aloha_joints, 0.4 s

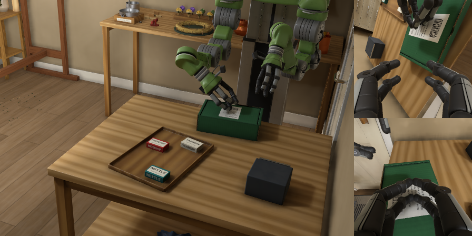R joints 0 35 49 28 102 -130 64, 644 1 107, -1 80 -60, 100 1 0, 0, tips 18 -7 146, 18 6 146, -18 7 146, -18 -5 147. L joints -15 -23 97 67 36 -126 77, 562 106 154, 65 -3 -76, -70 -39 -59, 50, tips 18 33 147, 18 -33 146, -18 -33 147, -18 33 147. Torso joints 552. Base. Camera 2108 322 808, -83 -31 -46, -37 93 5
[-0.262, -0.395, 1.685, 1.172, 0.625, -2.192, 1.348, 0.40, 0.018, 0.033, 0.147, 0.018, -0.033, 0.146, -0.018, -0.033, 0.147, -0.018, 0.033, 0.147, 0.002, 0.611, 0.859, 0.486, 1.782, -2.272, 1.122, 0.00, 0.018, -0.007, 0.146, 0.018, 0.006, 0.146, -0.018, 0.007, 0.146, -0.018, -0.005, 0.147, 0.552, 0.000, 0.000, 0.000]

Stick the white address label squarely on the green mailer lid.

[-0.155, -0.544, 1.640, 1.412, 0.541, -2.029, 1.382, 0.40, 0.018, 0.033, 0.147, 0.018, -0.033, 0.146, -0.018, -0.033, 0.147, -0.018, 0.033, 0.147, -0.008, 0.554, 0.872, 0.516, 1.756, -2.253, 1.108, 0.00, 0.018, -0.004, 0.144, 0.018, 0.002, 0.145, -0.018, 0.004, 0.144, -0.018, 0.001, 0.144, 0.552, 0.000, 0.000, 0.000]
